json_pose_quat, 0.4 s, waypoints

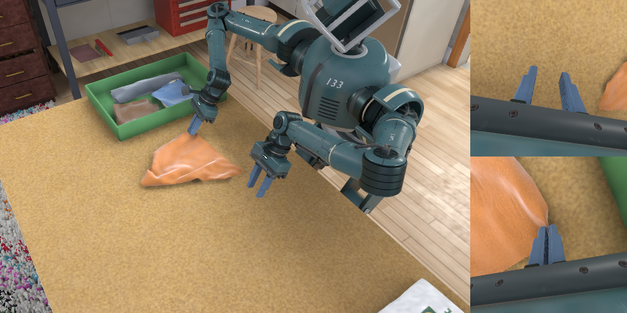R 404 -281 25, 49 -6 -87, -11 -99 1, 3. L 400 115 104, 43 2 -90, 4 -100 0, 34. Base. Camera 871 787 999, -37 -62 -69, -86 51 1
{"right": {"position": [0.404, -0.281, 0.025], "rotation": [0.018, 0.965, -0.054, 0.255], "gripper": 0.003}, "left": {"position": [0.400, 0.115, 0.104], "rotation": [0.007, -0.975, -0.019, -0.222], "gripper": 0.034}, "base": [0.000, 0.000, 0.000]}

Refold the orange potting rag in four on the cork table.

{"right": {"gripper": 0.004}, "left": {"position": [0.361, -0.036, 0.057], "rotation": [0.010, -0.967, -0.026, -0.255]}}
